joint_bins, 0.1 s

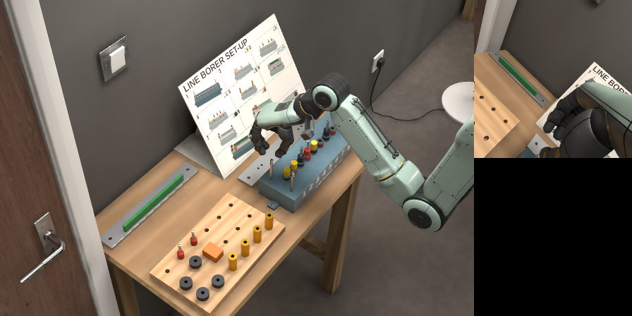R joints 9 6 124 8 -92 -9, 569 -31 193, 2 2 -100, 100 4 2, 21, tips 19 36 148, 31 76 150, 8 77 149, -14 48 79. Torso joints 721. Base. Camera 71 1035 1426, 33 -59 -73, -87 -49 0

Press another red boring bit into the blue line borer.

118 132 123 125 129 130 47 128 128 128 128 128 128 128 128 128 128 128 128 128 128 128 128
